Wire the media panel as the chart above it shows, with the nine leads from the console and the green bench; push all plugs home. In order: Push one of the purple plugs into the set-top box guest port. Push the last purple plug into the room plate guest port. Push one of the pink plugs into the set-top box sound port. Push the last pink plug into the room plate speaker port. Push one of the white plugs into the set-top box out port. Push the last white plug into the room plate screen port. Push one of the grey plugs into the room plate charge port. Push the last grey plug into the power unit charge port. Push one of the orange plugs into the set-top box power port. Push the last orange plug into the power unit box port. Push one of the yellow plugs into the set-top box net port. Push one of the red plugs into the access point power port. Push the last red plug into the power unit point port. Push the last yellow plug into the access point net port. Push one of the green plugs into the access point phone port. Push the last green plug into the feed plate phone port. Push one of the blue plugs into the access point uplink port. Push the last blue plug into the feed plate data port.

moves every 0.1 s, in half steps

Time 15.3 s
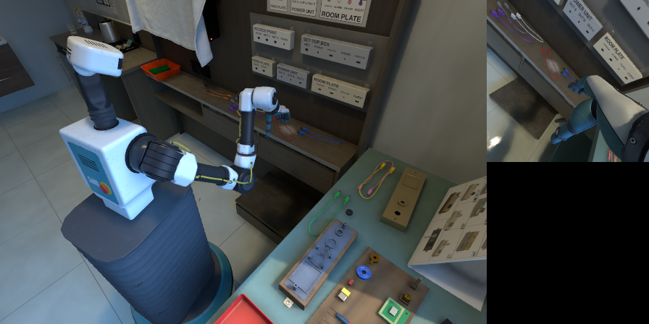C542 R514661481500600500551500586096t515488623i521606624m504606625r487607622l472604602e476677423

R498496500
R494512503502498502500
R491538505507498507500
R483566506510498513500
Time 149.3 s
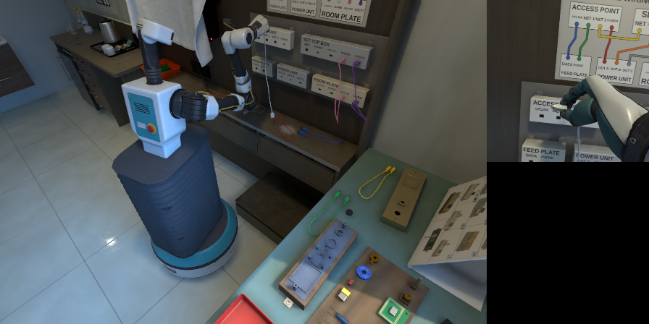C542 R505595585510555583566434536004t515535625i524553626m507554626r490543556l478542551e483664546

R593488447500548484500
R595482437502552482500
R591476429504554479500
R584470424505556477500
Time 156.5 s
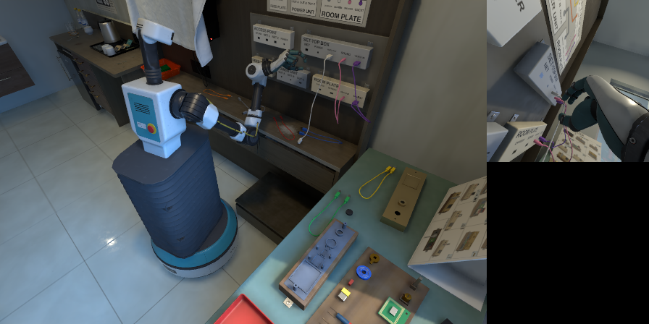C542 R551622543593530477528405488026t515526624i524568625m506568625r490540565l479539559e484696513

R482528518483478546500
R484526516481478544500
R481520510482480540500
R480516504488484532500
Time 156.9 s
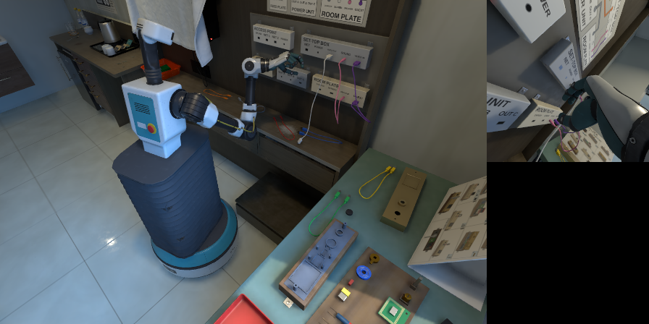C542 R547630547581558486559420508026t515526624i524568625m506568625r490541566l479539559e480694522

R486508502492492519500
R492500499
hold
hold
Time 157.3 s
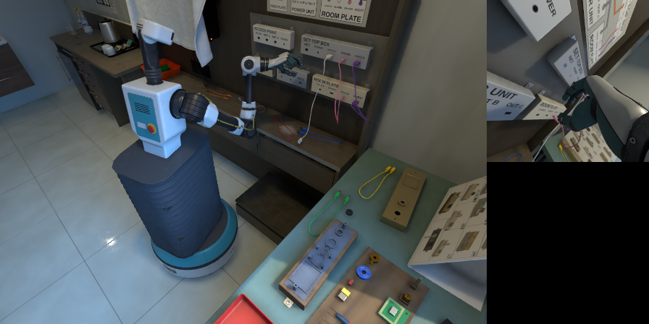C542 R546631547577562486563423511026t515526624i524568625m506568625r490541566l479539559e480692524

hold
hold
R496494500
R496482498e501488494
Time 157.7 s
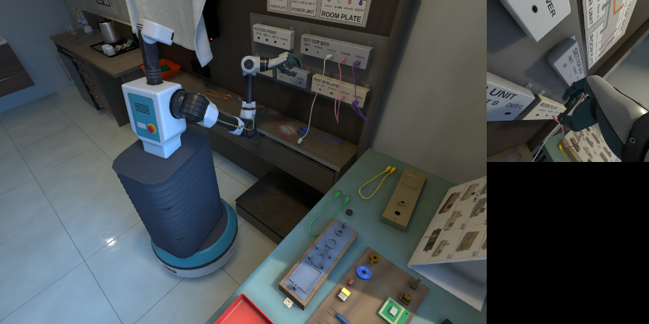C542 R546631547577562486563423511026t515526624i524568625m506568625r490541566l479539559e480692524

R496464496502500498500e499470490
R495446494e497454488
R496442496e495446493
R496446500e493446495
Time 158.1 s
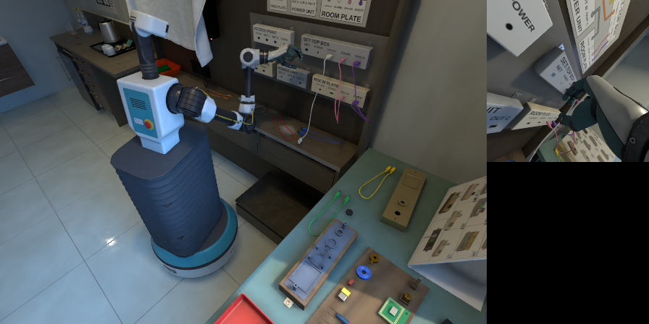C542 R546620546578561487562423510026t515526624i524568625m506568625r490541566l479539559e480683524

R498454502e493452491
R498464502e492458485
R498476502e492470479
R498492502498500500500
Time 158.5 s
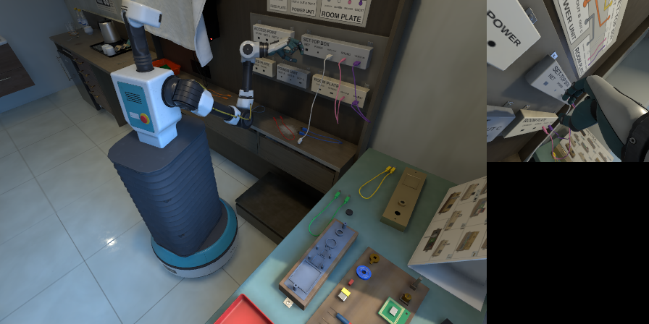C542 R546614546578561487563423510026t515526624i524568625m506568625r490541566l479539559e477675522

hold
hold
hold
hold
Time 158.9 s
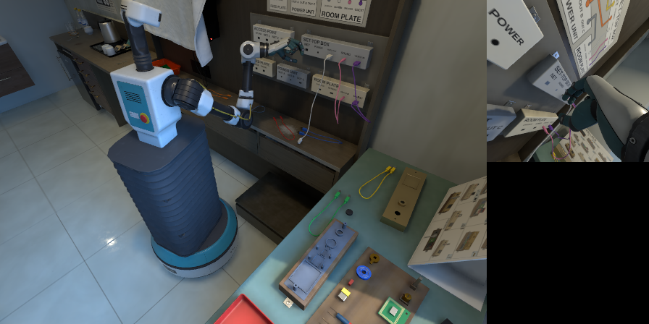C542 R546615547578561486563423511026t515526624i524568625m506568625r490541566l479539559e477675521

R498522486493510509500
R501554474486520518500
R502588466477528527500
R502604468471530531500
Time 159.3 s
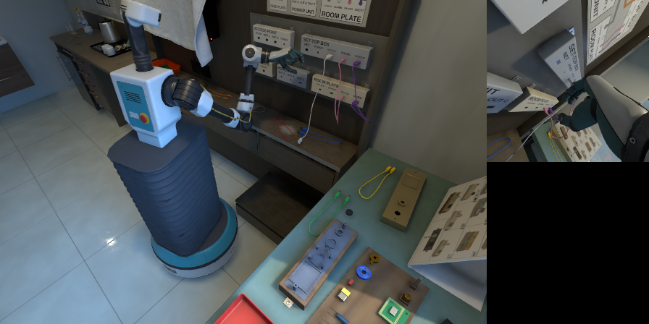C542 R546626542568567472572431510026t515526624i524568625m506568625r490541566l479539559e476677518

R501616476468530536500
R500622484468528536500
R497622494468522534500
R498624500466518534500
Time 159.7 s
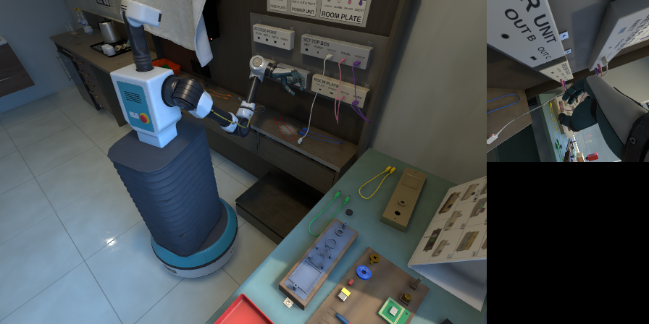C542 R546651537543571445588453508026t515526624i524568625m506568625r490541566l479539559e473682514

R499624506466514534500
R501626510467510532500
R501626512469504532500
R505628509470502534500
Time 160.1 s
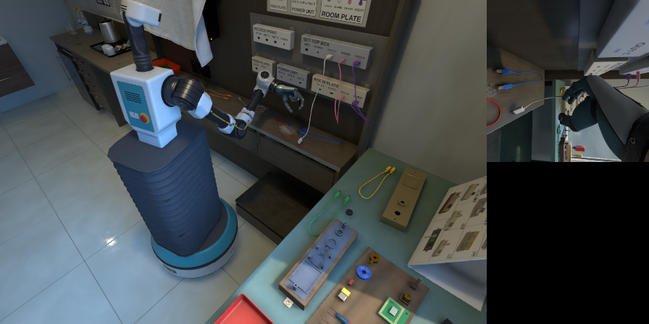C542 R546681539520562424598480510026t515526624i524568625m506568625r490541566l479539559e469684514

R512624501470500536500
R521616490472500537500
R530596477478502533500
R531568472483502526500
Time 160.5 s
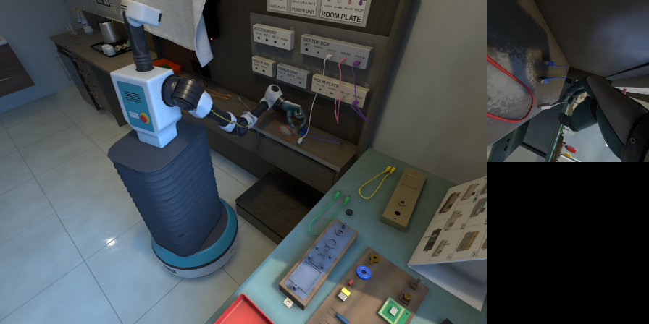C542 R551703535505549413599507509026t515526624i524568625m506568625r490541566l479539559e471682516

R520534482492500515500
R505510493497500506500
hold
hold
